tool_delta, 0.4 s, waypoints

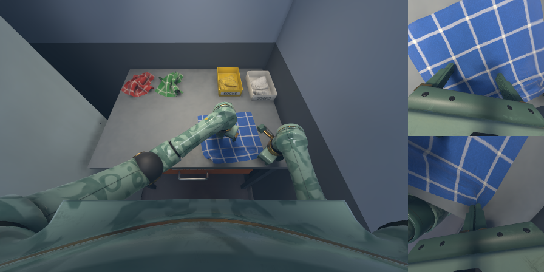R 257 565 222, -1 99 13, 71 -8 70, 2. L 94 565 332, 13 97 22, 87 0 -49, 97. Base. Head 0 60. Camera 1385, 0 87 50, 100 0 0

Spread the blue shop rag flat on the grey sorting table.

R500500500500500500498 L499500506500500500500 B500500500
